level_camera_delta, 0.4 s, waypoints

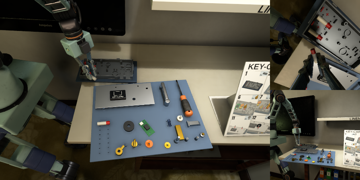R -181 534 475, 14 98 -12, 63 0 78, 13. Base. Camera 613, 2 81 59, 100 -3 0

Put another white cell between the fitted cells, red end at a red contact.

R468498567500432500496
